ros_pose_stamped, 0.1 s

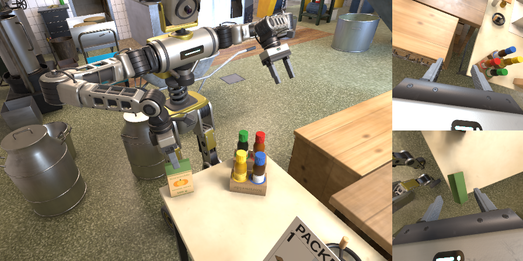R 371 -297 170, 6 13 -99, 92 -38 0, 74. L 411 209 292, 61 -5 -79, -9 -100 0, 66. Base. Camera 898 -568 696, -66 47 -59, 61 79 -7
right_pose: {position: {x: 0.3714, y: -0.2970, z: 0.1698}, orientation: {x: -0.829, y: -0.555, z: -0.061, w: 0.040}}
right_gripper: {position: 0.0743}
left_pose: {position: {x: 0.4107, y: 0.2088, z: 0.2918}, orientation: {x: 0.945, y: -0.042, z: 0.325, w: 0.013}}
left_gripper: {position: 0.0664}
base: {forward: 0.0000, left: 0.0000, turn_left: 0.000}

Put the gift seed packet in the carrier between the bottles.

right_pose: {position: {x: 0.3722, y: -0.2958, z: 0.1568}, orientation: {x: -0.829, y: -0.554, z: -0.060, w: 0.039}}
base: {forward: 0.0002, left: 0.0000, turn_left: 0.000}
